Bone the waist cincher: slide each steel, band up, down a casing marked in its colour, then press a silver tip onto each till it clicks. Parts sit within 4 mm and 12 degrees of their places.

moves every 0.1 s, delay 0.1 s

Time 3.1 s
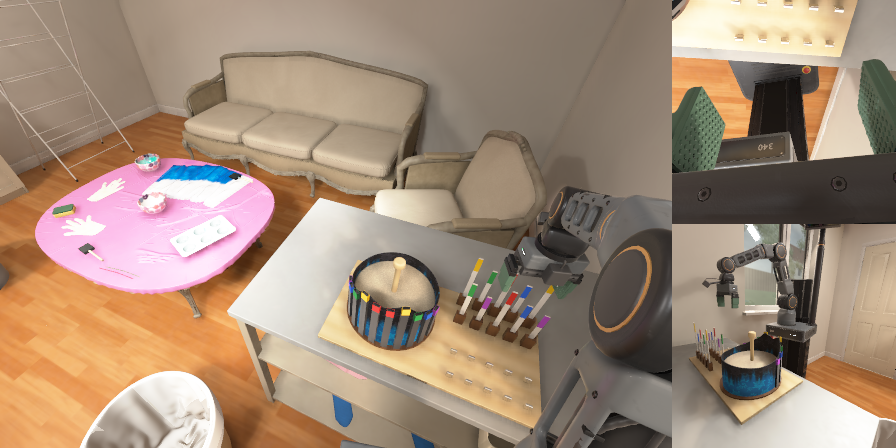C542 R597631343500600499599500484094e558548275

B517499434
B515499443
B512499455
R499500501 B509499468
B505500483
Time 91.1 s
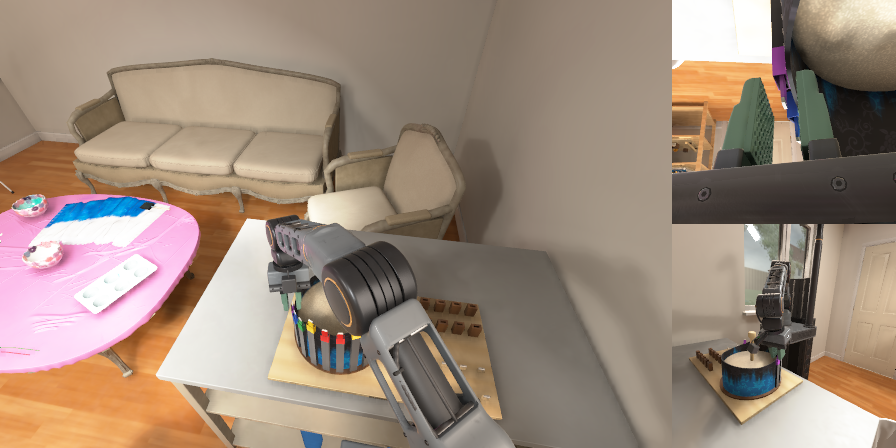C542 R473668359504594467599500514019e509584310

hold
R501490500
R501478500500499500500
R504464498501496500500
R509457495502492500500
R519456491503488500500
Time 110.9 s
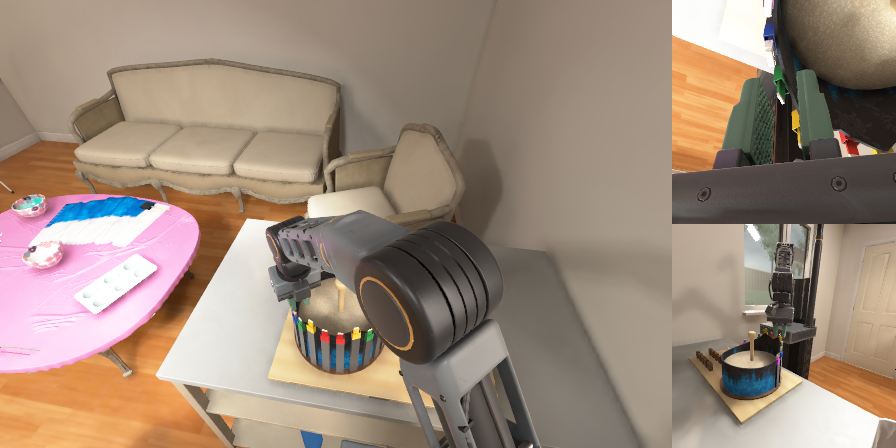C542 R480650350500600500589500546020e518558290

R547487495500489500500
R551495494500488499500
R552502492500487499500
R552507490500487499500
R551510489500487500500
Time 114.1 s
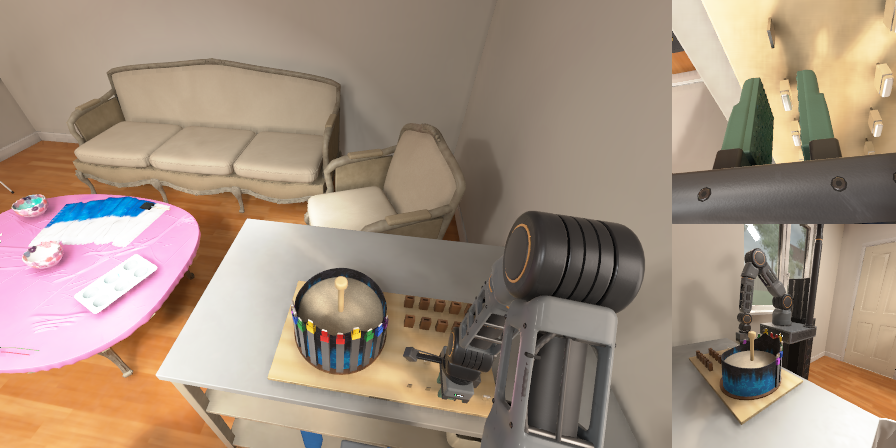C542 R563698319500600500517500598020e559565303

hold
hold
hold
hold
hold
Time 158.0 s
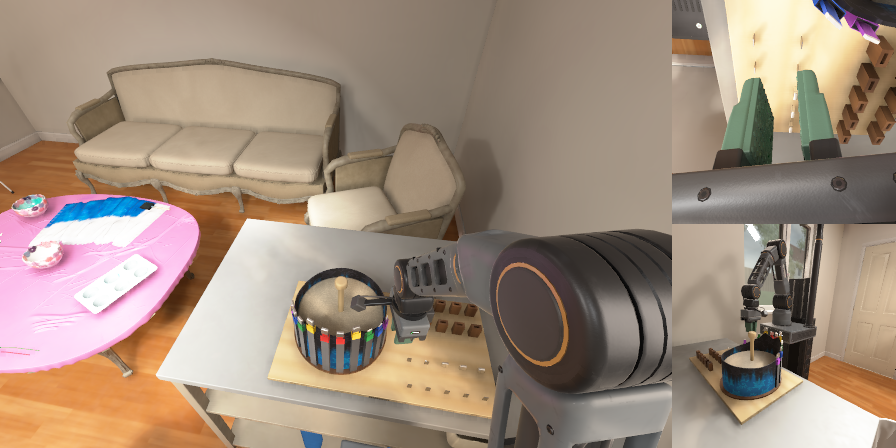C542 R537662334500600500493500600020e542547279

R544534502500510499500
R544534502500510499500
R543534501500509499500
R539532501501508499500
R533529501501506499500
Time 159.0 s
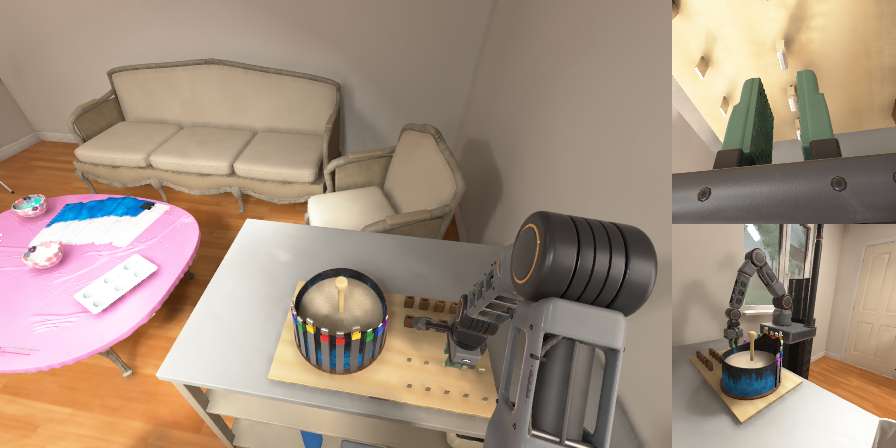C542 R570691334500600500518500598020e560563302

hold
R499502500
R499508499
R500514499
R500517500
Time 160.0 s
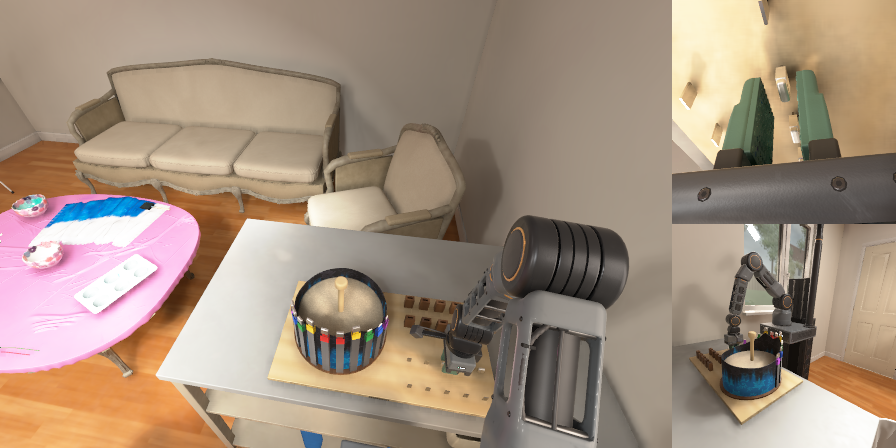C542 R570699334500600500518500598015e562569307

hold
hold
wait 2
R500490499
R498478499500499500500
R489466500500495500500
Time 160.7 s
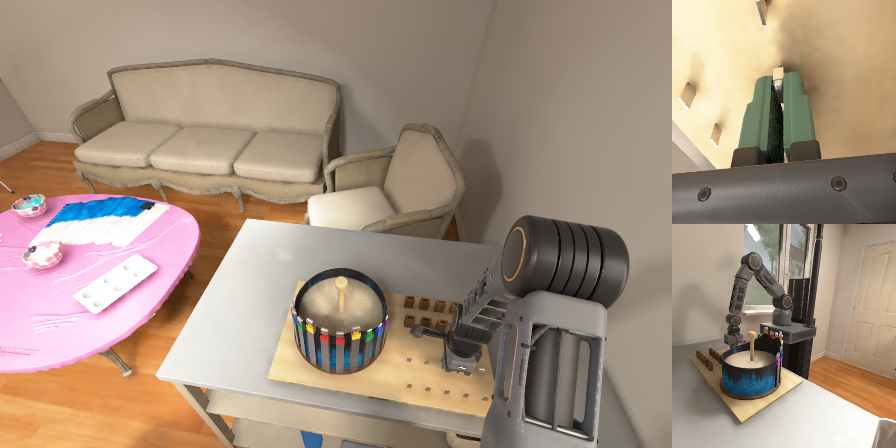C542 R570698334500600500518500598005e561568306

R479460502500490500500
R470459503500487500500
R464461502500485500500
R460462502500483500500
R459464502499482500500
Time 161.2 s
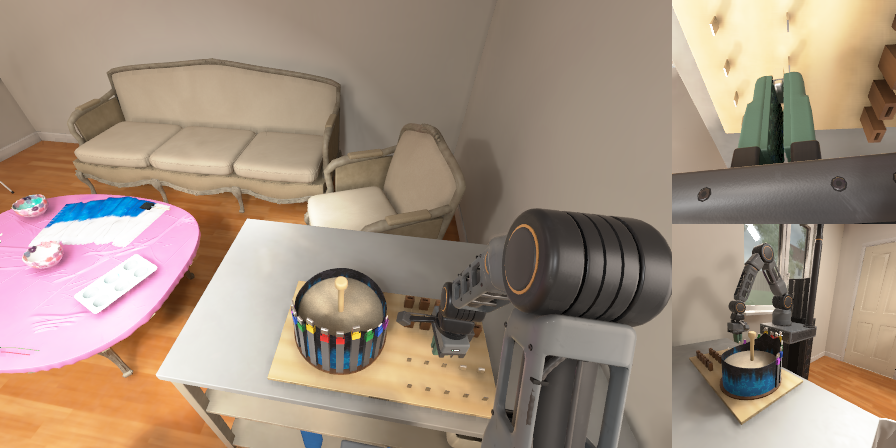C542 R558678335501600501499499600005e551555293

R458464503499482501500
R458465503500481501500
R458464503500482501500
R458465502500483501500
R461468502500486501500
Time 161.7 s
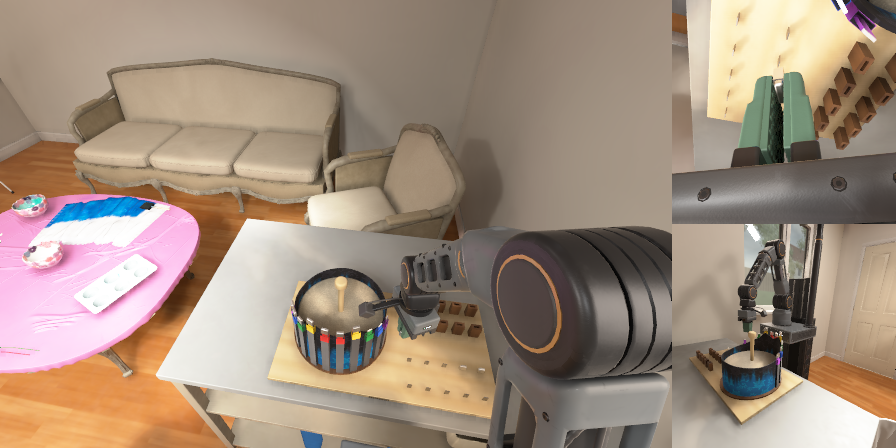C542 R537659336501600500466500594005e541547278

R466473502499489500500
R474484502499493500500
R483494502500496501500
R492499501
hold
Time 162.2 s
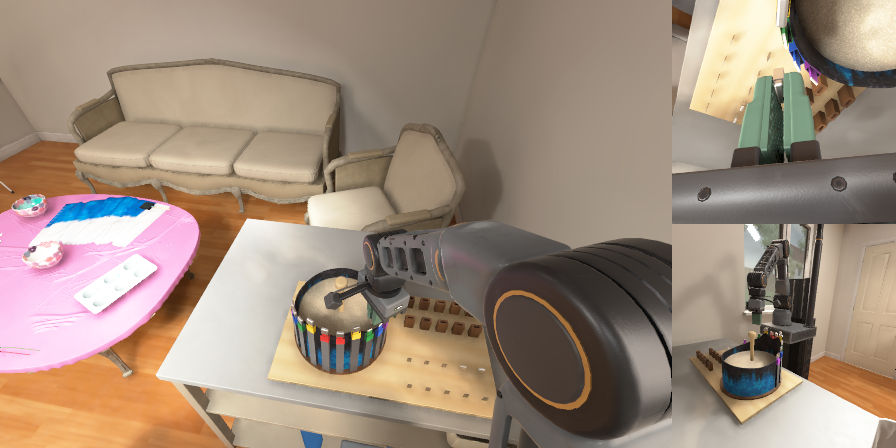C542 R521647337500600500450500587005e538545273

hold
hold
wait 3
R500509500
R500519500
R500523500
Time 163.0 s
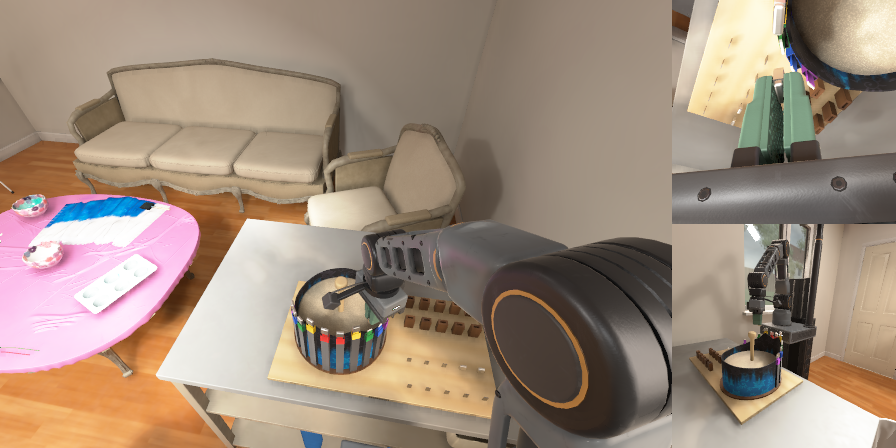C542 R520648338500600500450500587005e537546274

R500520500
R500515500
R500510500
R500505500
hold
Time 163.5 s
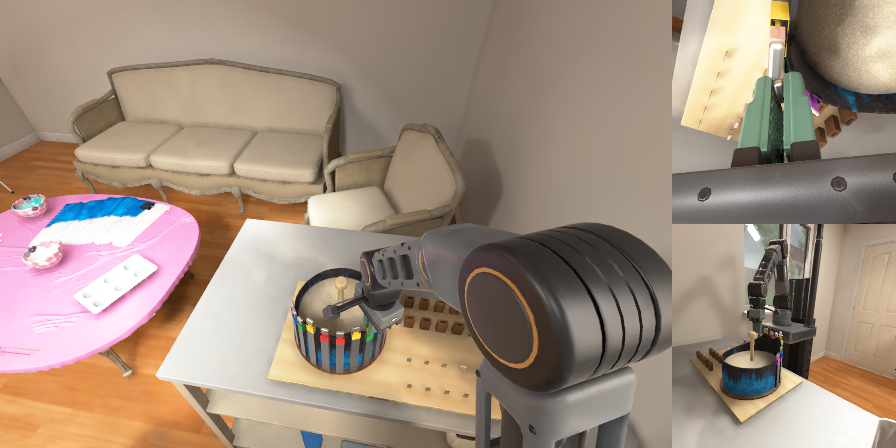C542 R520658338500600500450500587005e536548280

hold
R500507500
R500511500
R500510499
hold
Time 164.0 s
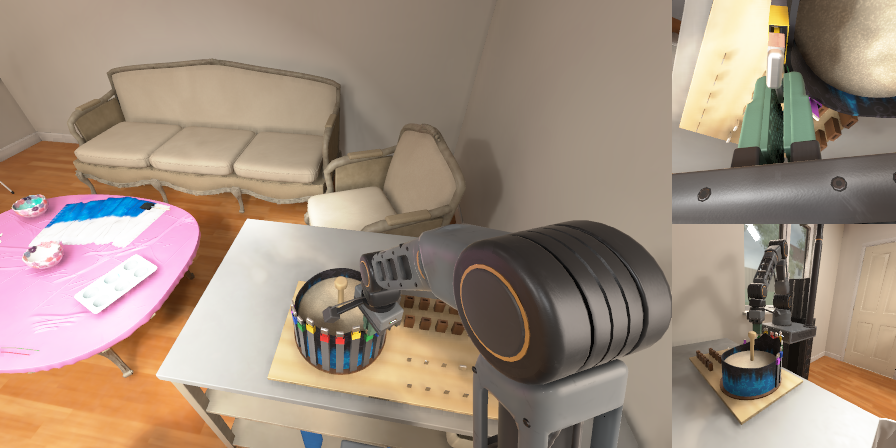C542 R520660338500600500450500587005e535549281

R501505499
hold
R500505499499500499515
R500503499
R500501499
hold
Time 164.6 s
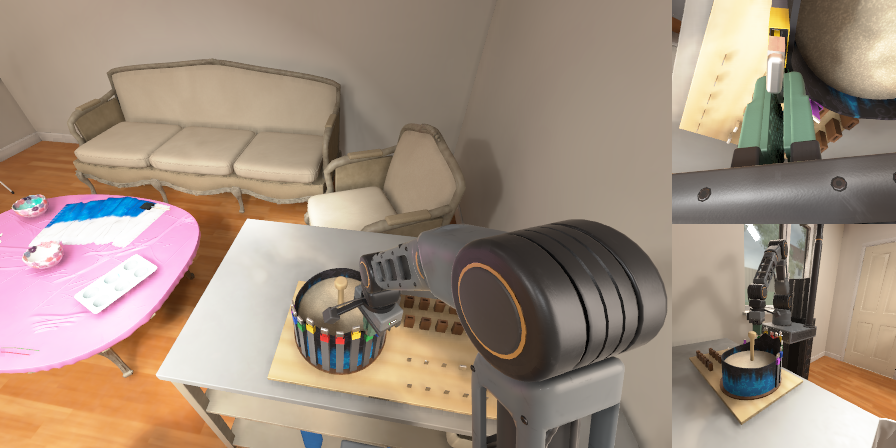C542 R520660338500600500450500587005e535549281

hold
R500499500
hold
hold
hold
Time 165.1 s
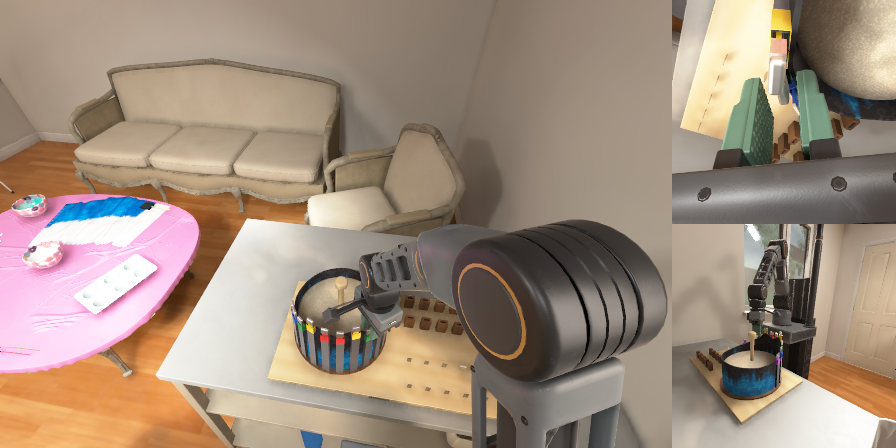C542 R520660337500600500450500587020e535549281

R501491500
R503483500
R511486499501502500500
R522496499500505500500
R534509498500509500500
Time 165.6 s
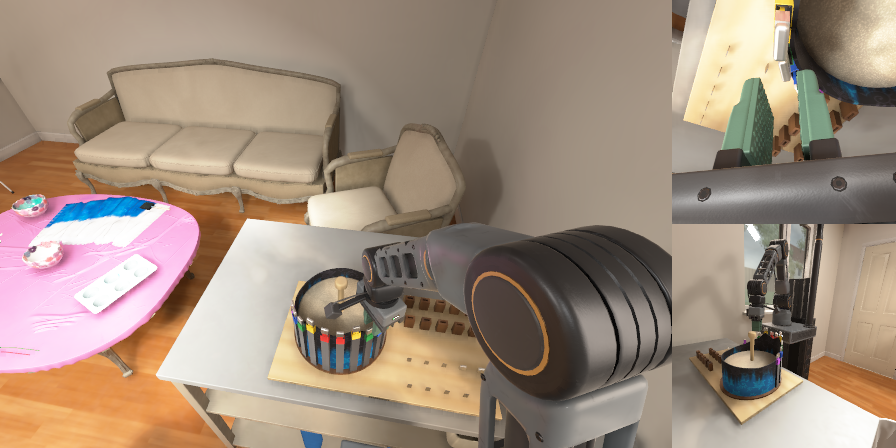C542 R522655337500600500451500587020e537547278

R542517498500512500500
R546522497500514500500
R547523497500516500500
R547524496500517499500
R547524496500517499500
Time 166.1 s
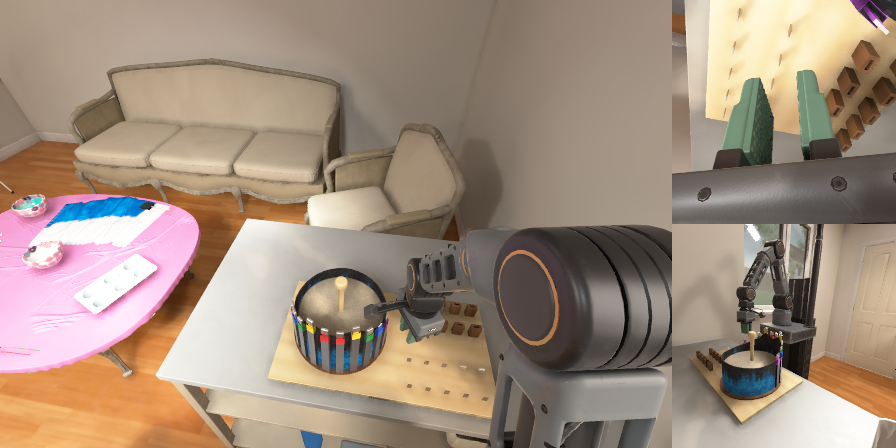C542 R543663336499600500472500596020e544548282

R547524497500517499500
R546524497500517500500
R545527497500516500500
R542529498500515499500
R535530498500513499500
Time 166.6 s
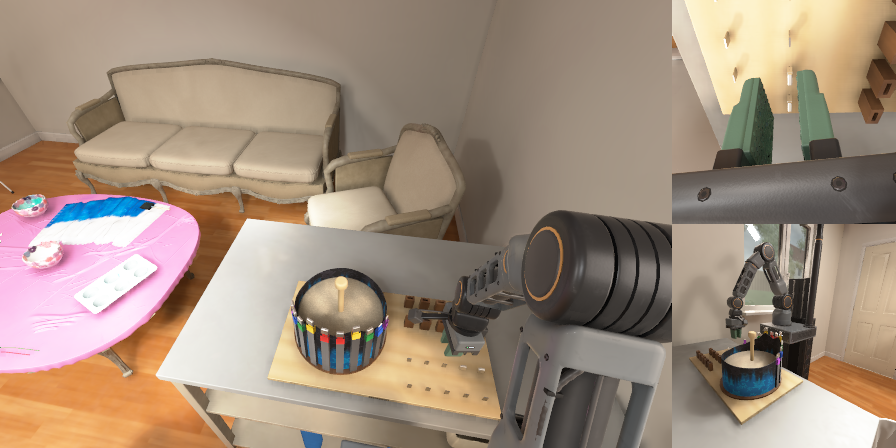C542 R568677334499600500502500600020e556554291

R526529498500510499500
R516525499500506499500
R507518500
R502509500
R500503500
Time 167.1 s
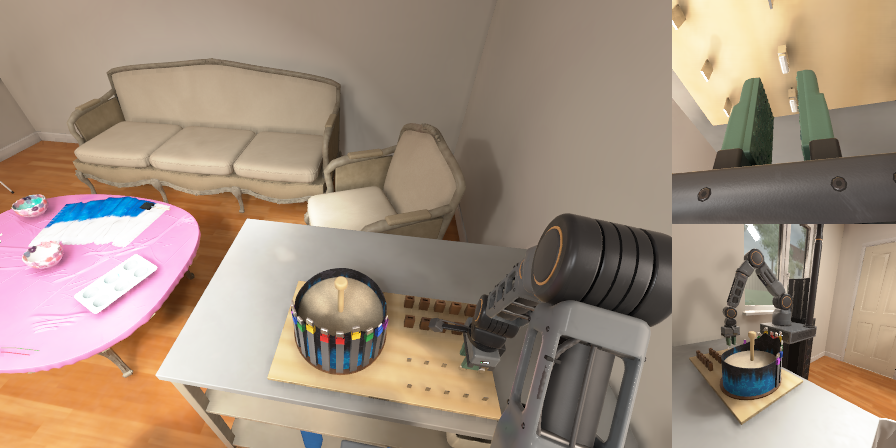C542 R579690333500600500517500598020e565563300

hold
hold
R500507500
R500514500
R500518500
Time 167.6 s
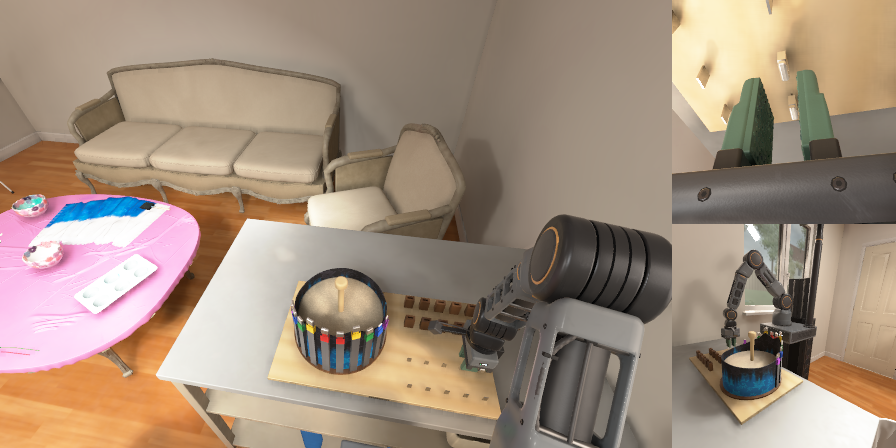C542 R580693333500600500517500598020e566565301

R500517500500500500480
R500513499
R500507500
hold
R500500500
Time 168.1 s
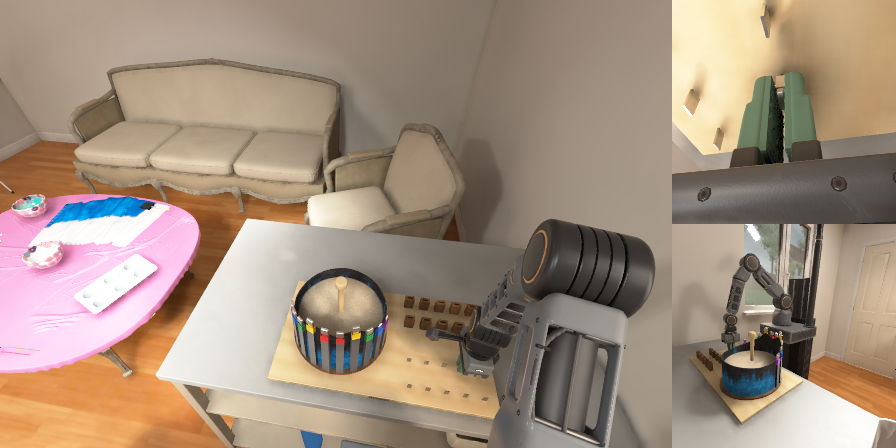C542 R580699333500600500517500598006e568570306

hold
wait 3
R500490500
R498480500
R491474501500496500500
R483473503500491500500
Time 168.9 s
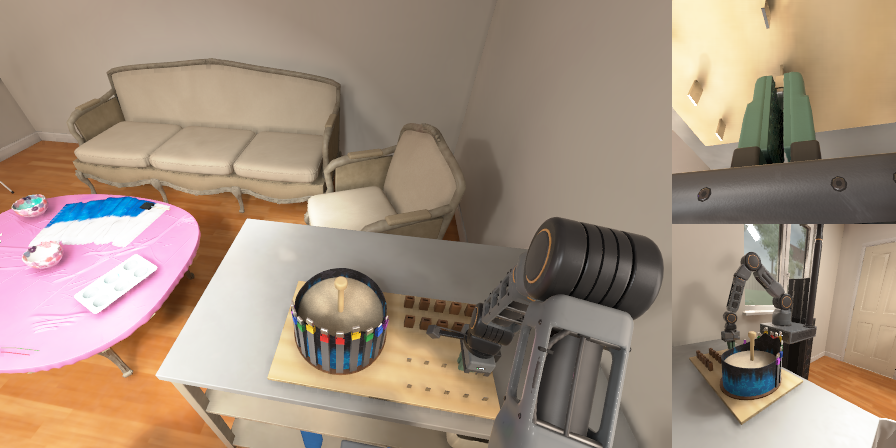C542 R579695333500600500517500598005e566567303

R474472505500487500500
R468473505500484500500
R466475505500483501500
R467476505500483501500
R468476506500482500500
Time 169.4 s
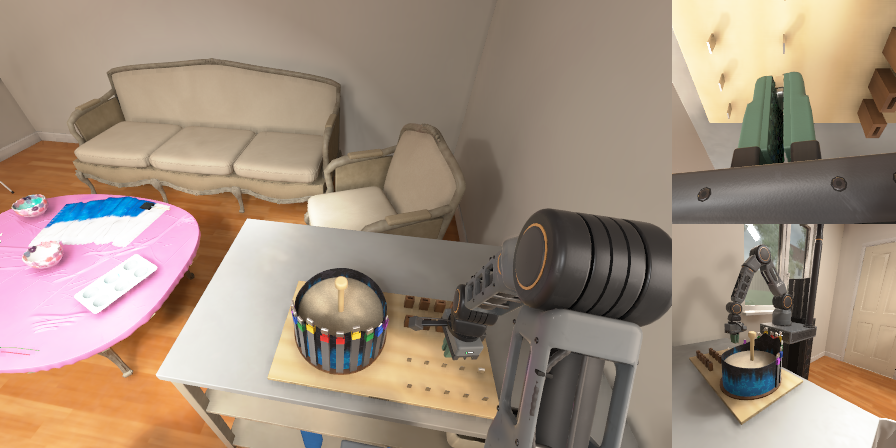C542 R566681335501600500493500600005e555557295

R469477506500482500500
R470478505500482501500
R470477505500482501500
R469477505500483500500
R469477505499483500500
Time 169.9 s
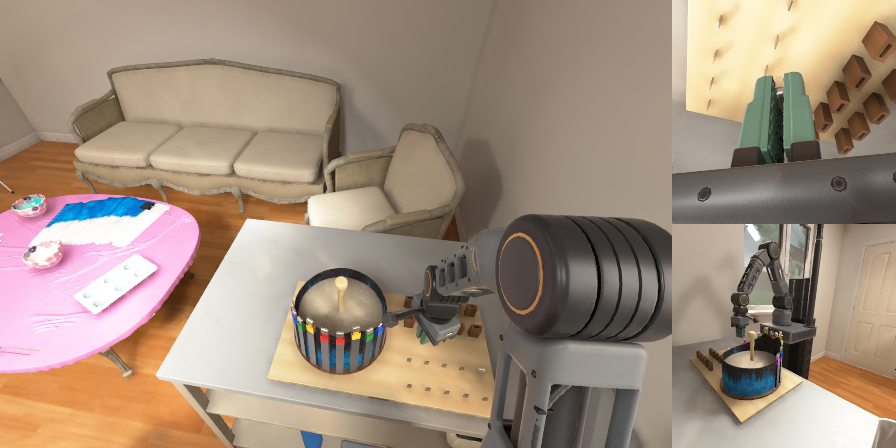C542 R549668338500600500461500592005e546551287

R468476505499482500500
R467475505500482501500
R467475505500484501500
R470479505500487500500
R478489504500492500500
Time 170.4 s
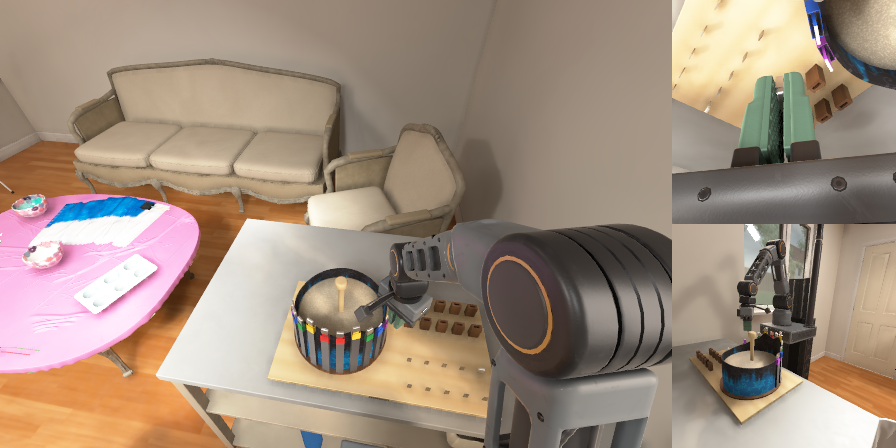C542 R532655341500600500434500575005e540548280

R487499502
R495502501500499501500
hold
R500500500
hold
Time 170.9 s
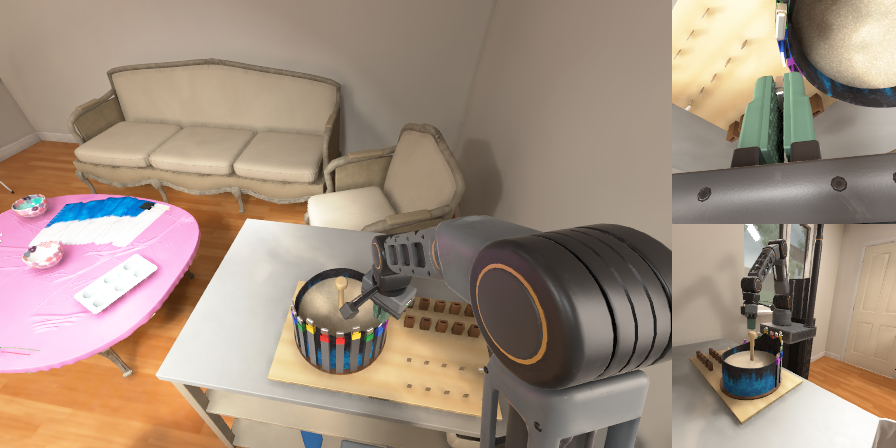C542 R525653342500600500428500569005e538548279

hold
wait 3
R500507500
R501515500
R501518501
R500516500
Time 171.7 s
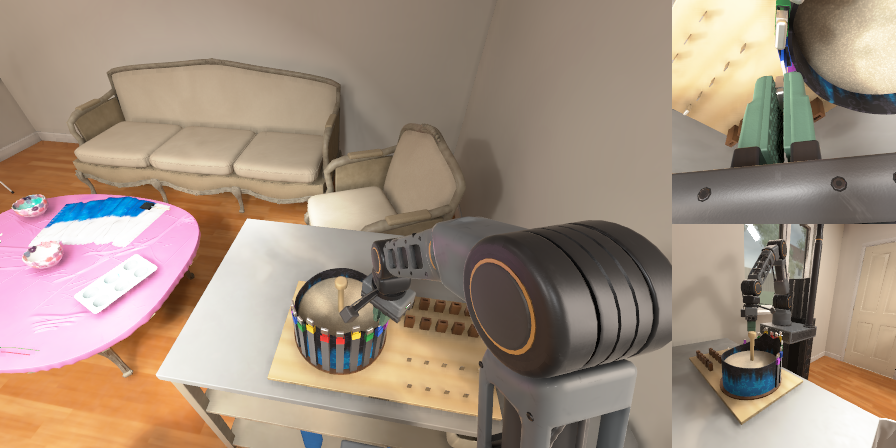C542 R526657342500600500428500569005e538548281

R500513500
R500510500
hold
hold
hold
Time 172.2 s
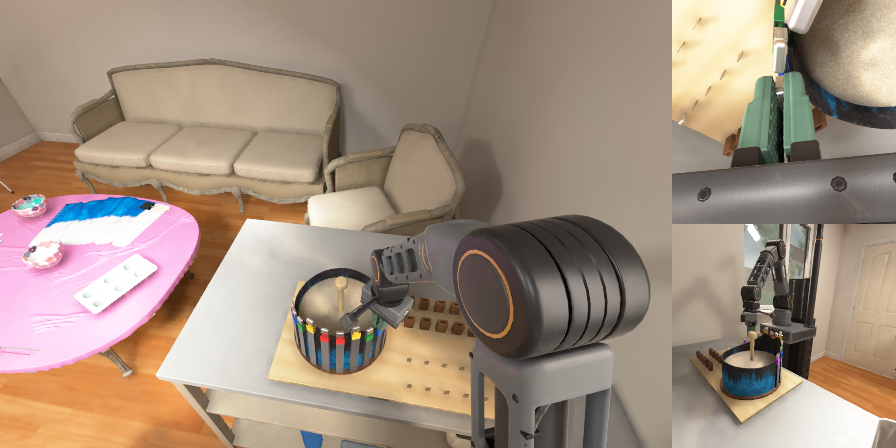C542 R525662342500600500428500569005e537550285

R500506500
R500511500
R500510500
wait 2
R500503499499500500515
R500501499
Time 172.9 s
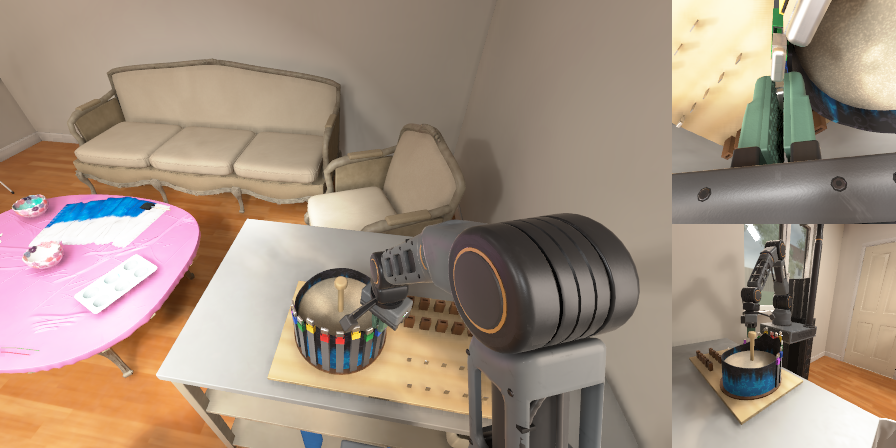C542 R525664343500600501428499569005e537551287

hold
hold
hold
R500499500
hold
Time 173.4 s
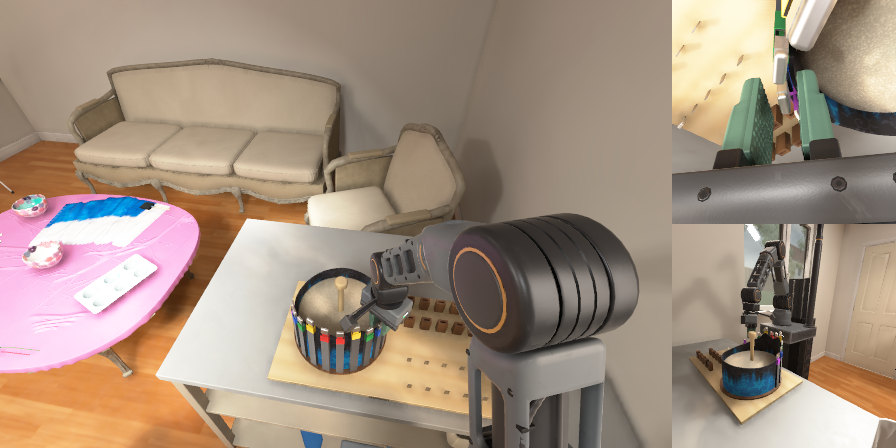C542 R525664342500600500428500569020e537551287

hold
hold
R501490500
R503482500
R512486498500503500500
R524498496500507500500
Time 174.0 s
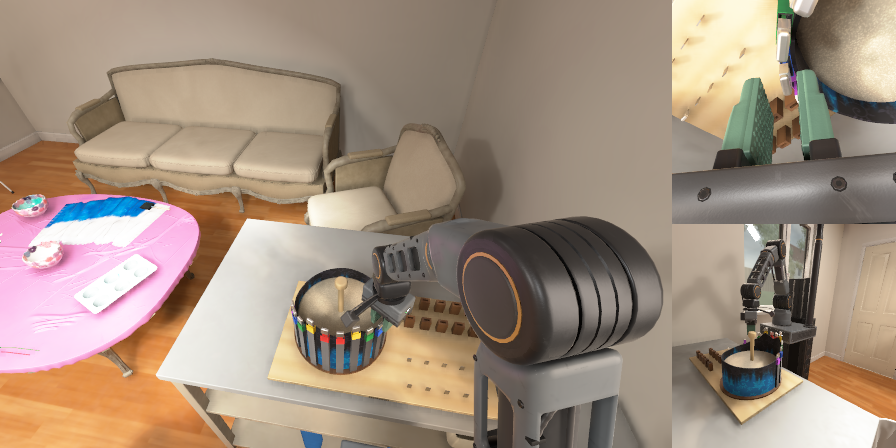C542 R526659342500600500428500570020e537550284

R535509495500512500500
R541517494500516499500
R542520493500518499500
R540520493500518500500
R538518494500518500500
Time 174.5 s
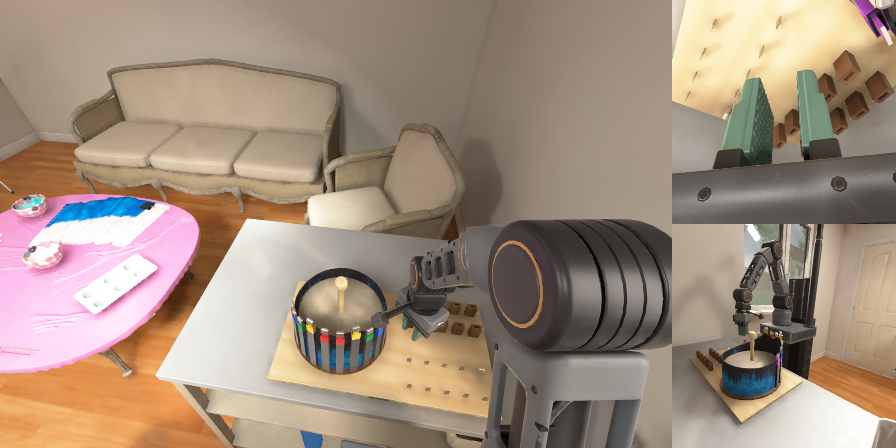C542 R546666339500600500449500586020e544550285

R537518494500518499500
R536518494500518499500
R536518494500519500500
R537518494500519500500
R538518494500518499500
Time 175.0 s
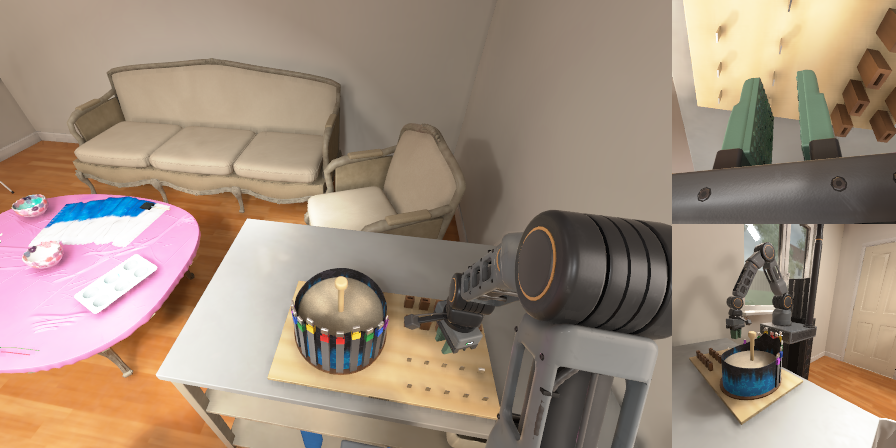C542 R565675335499600500481500598020e553554291

R539519493500518499500
R540520493500517500500
R539520494500516500500
R534520494500513499500
R523517496500508499500
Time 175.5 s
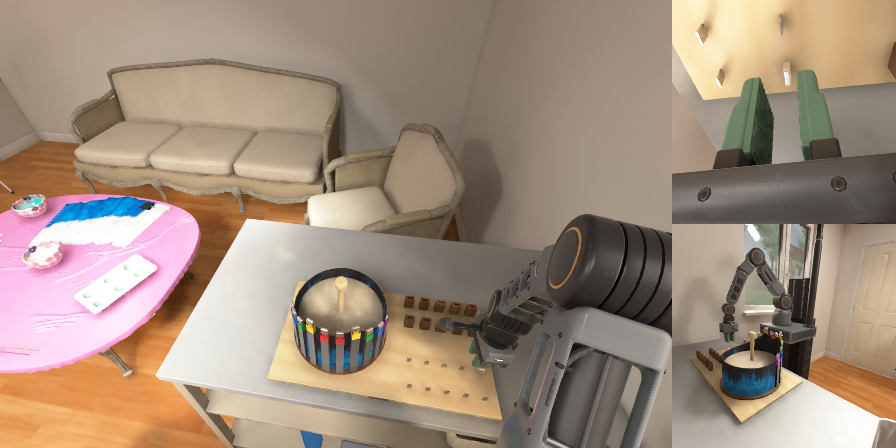C542 R586686332499600500512500599020e566560296

R512514498
R504508500500501500500
hold
hold
hold
R500507500
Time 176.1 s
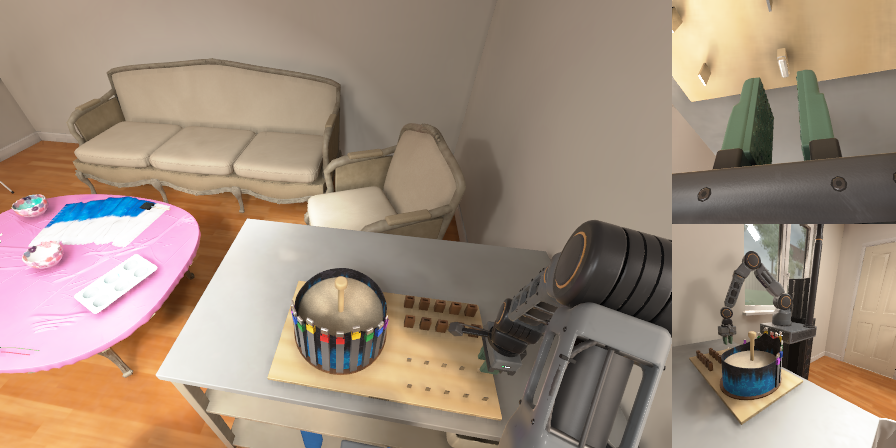C542 R590691331500600500518500598020e572565299

R500515500
R500519500
R500517500500500499480
R500512500
R500506500
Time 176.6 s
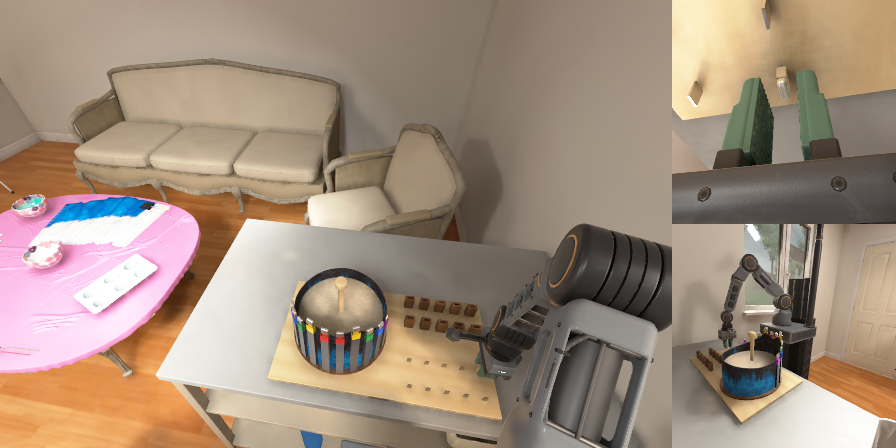C542 R590698331500600500517500598020e574570302

hold
hold
hold
hold
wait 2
R499491500
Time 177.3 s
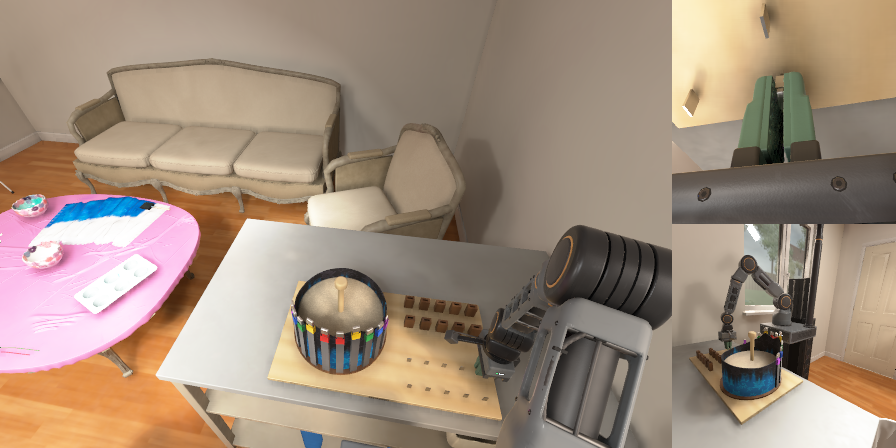C542 R590699331501600500517500598005e574571303

R498482500500499501500
R490475502500495500500
R480473506500490500500
R468472510500483500500
R461473512500477500500
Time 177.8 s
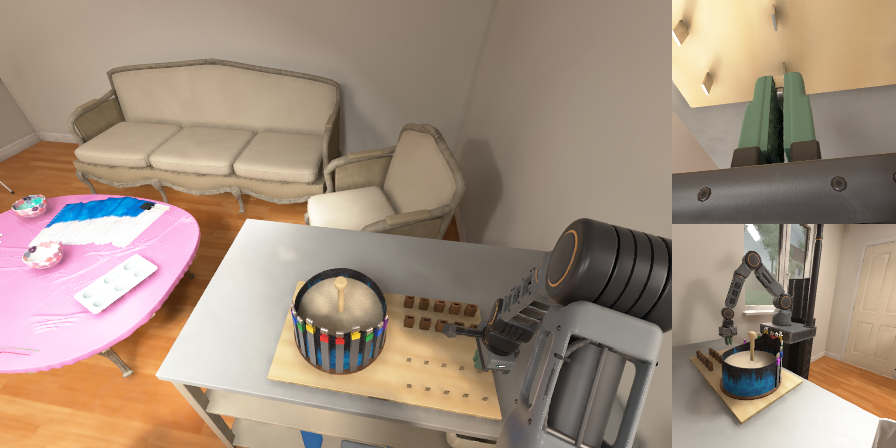C542 R586690332501600500510500600005e568564299

R458473513500474500500
R457473513500472501500
R457473512500471501500
R457474512500470501500
R457474513500471500500
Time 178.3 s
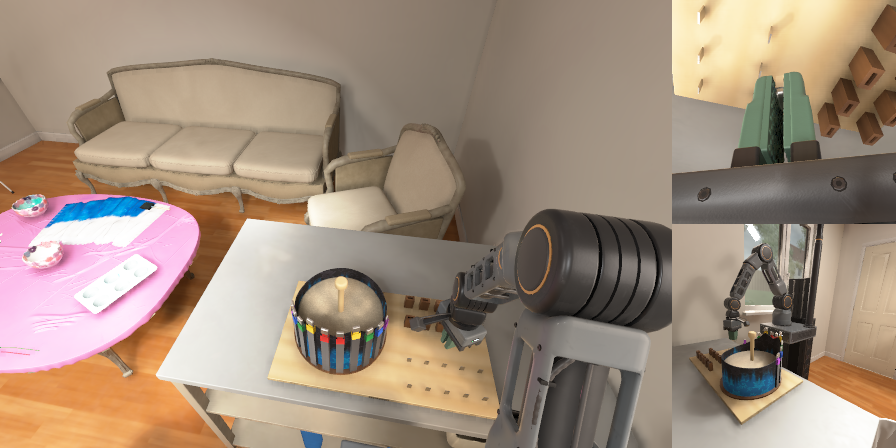C542 R564675339501600500463500593005e554555293

R457474513500471500500
R457473513500472501500
R458473513500474501500
R461477512500478500500
R466481510499483500500
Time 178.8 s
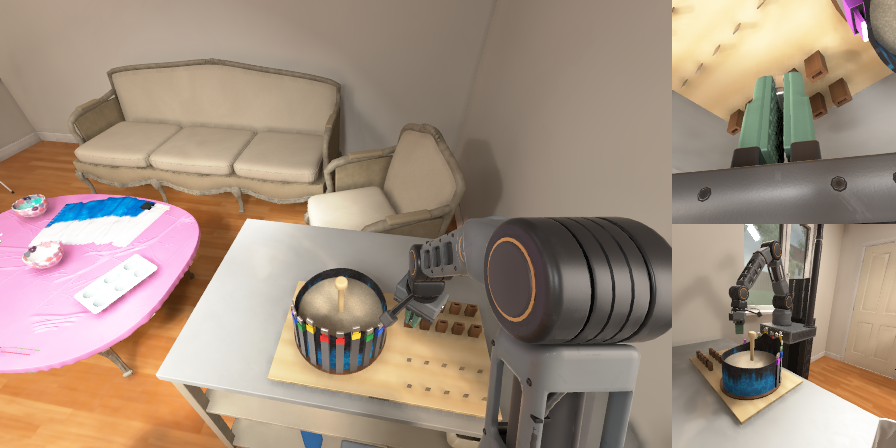C542 R542661346500600500421500562005e543551286

R476490508499490501500
R485498505500495501500
R493502502
hold
hold
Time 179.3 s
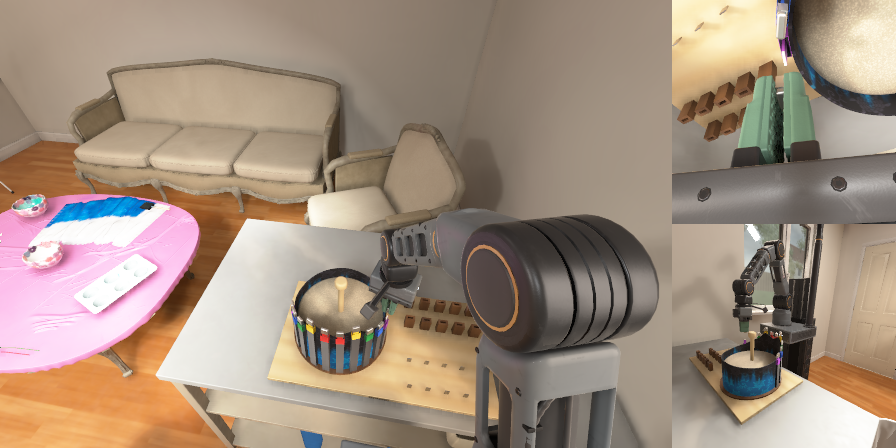C542 R530656349500600500412500547005e539551286

hold
hold
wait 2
R501507501
R501515501
R501518501
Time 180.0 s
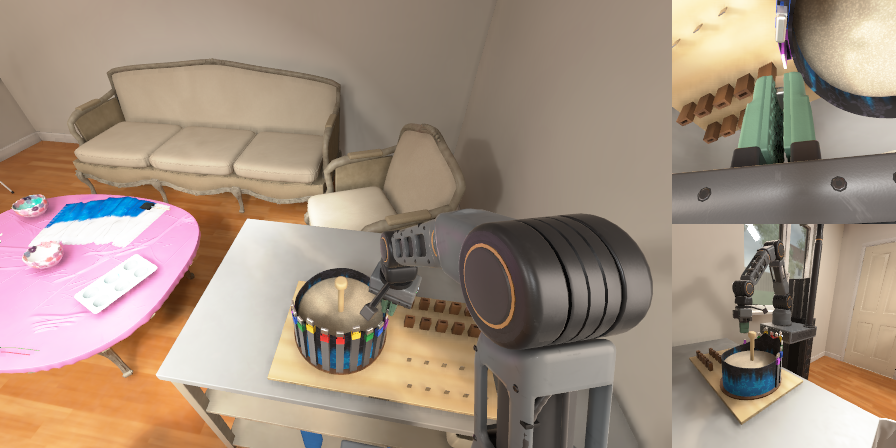C542 R530658350500600500412500547005e539551287

R500517500
R500513500
R500510500
R500505500
hold
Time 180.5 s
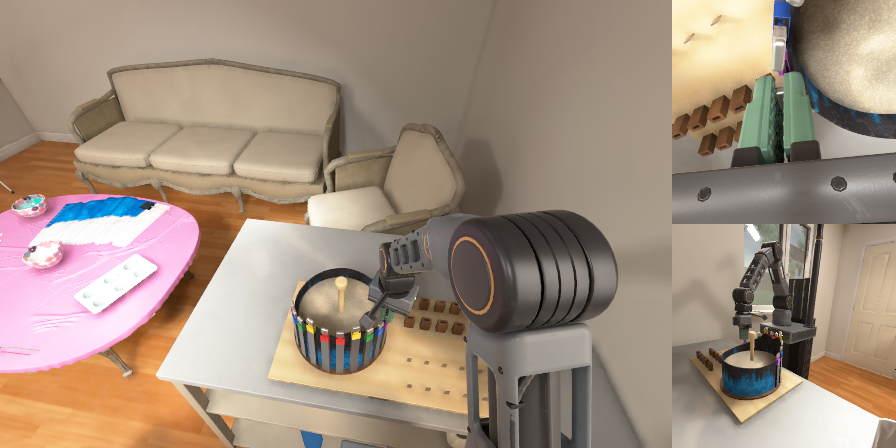C542 R530665350500600500412500547005e538554292

hold
R500506500
R501511500
R501509500
hold
R500505499
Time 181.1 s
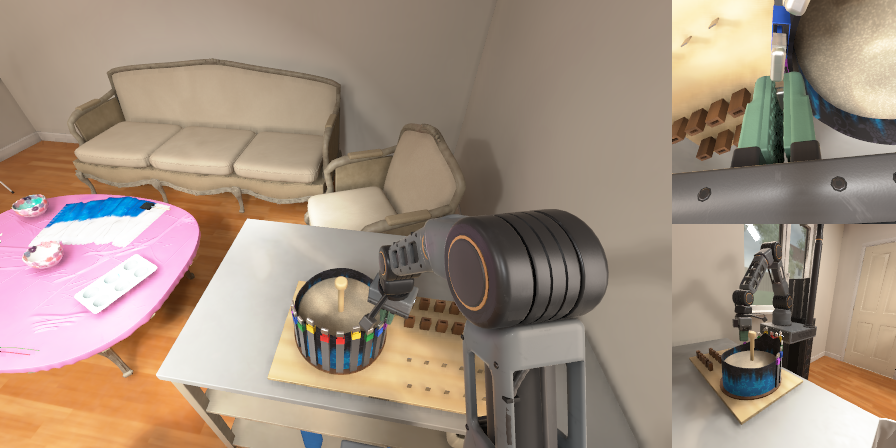C542 R530667350500600500412500547005e538555293

hold
R500504499500500500515
R500502499
R501501499
R501500500
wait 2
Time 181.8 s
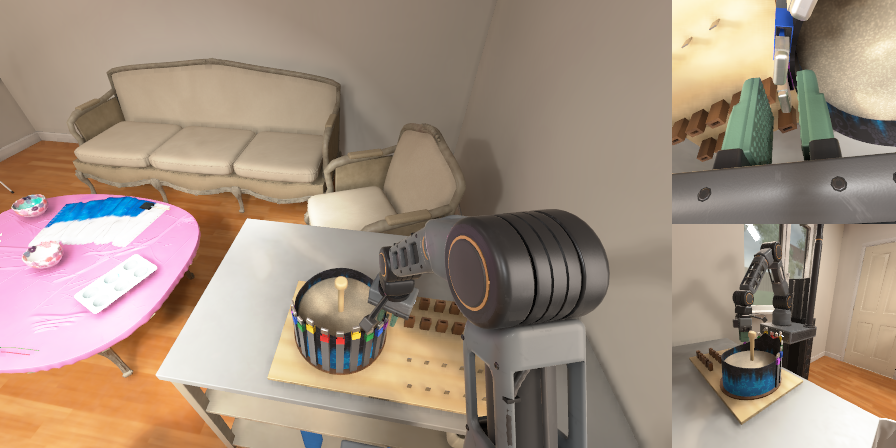C542 R531668349500600500412500547020e538555293

hold
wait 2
R500490500
R500480500500500500540
R500467498500500500540
R500459494499500500540
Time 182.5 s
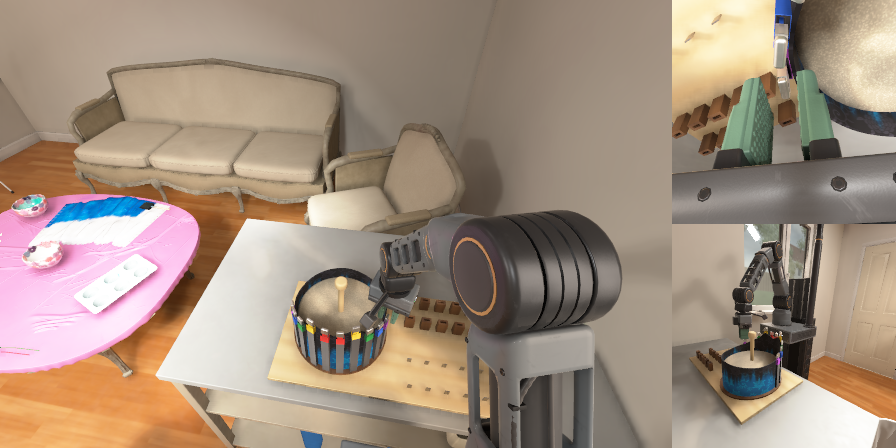C542 R531663349500600500412500547020e538553290

R501456488500500500540
R502458482500500500537
R502464479
R502472479
R502484483
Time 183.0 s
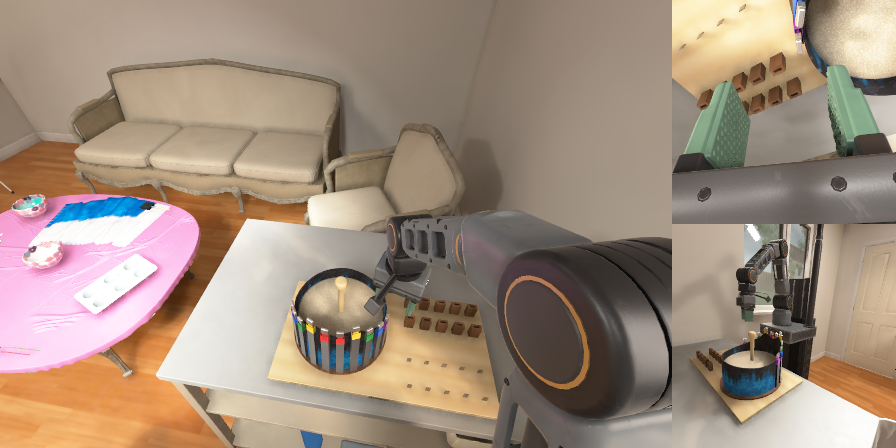C542 R531642343500600501412500547060e541545273

R501493489
R500499494
hold
hold
hold
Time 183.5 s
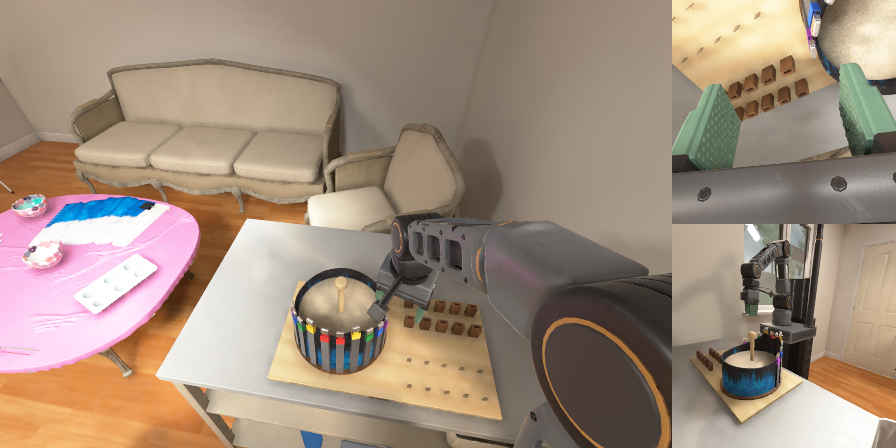C542 R532637337500600500412500547070e542543265

hold
hold
hold
hold
hold
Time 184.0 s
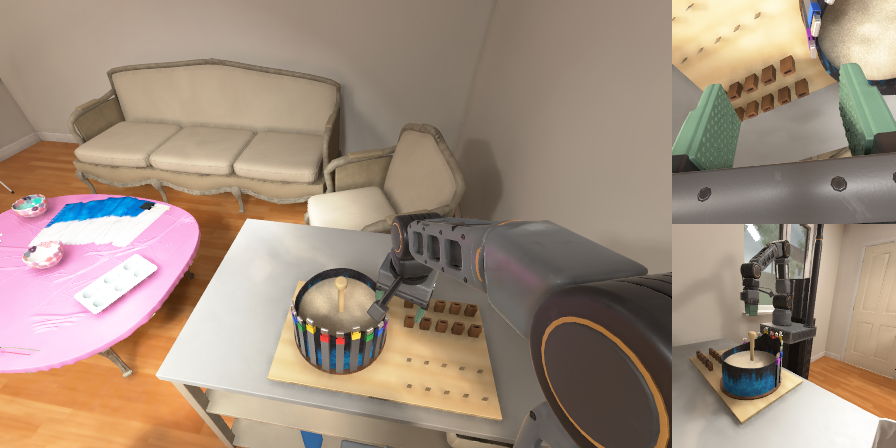C542 R532637337500600500412500547070e542543266

hold
hold
hold
hold
hold
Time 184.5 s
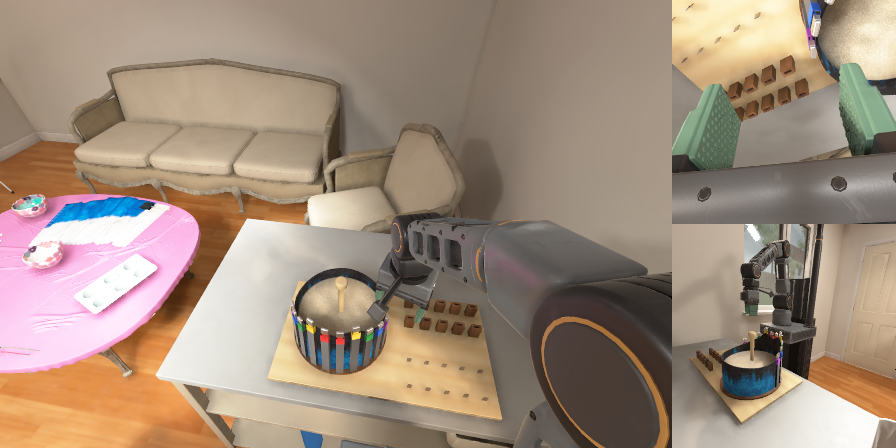C542 R532637337500600500412500547070e542543266

done
